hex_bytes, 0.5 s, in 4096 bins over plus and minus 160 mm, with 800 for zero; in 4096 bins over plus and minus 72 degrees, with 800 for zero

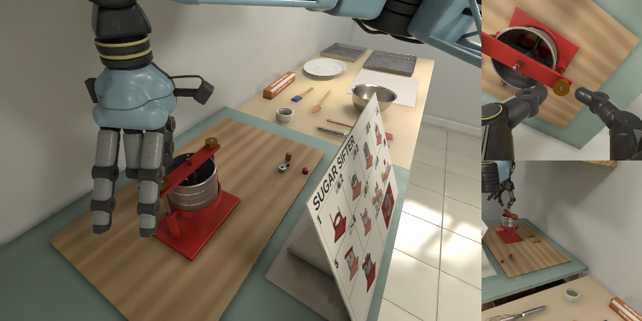R -137 276 309, 0 100 0, -8 0 -100, 36, tips 0 -31 176, 30 125 157, 0 29 178, -30 124 157. Camera 510, 1 64 77, 100 -1 0

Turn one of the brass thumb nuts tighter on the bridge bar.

7D18148368008007FFC2F800800800800800800800800800800800800
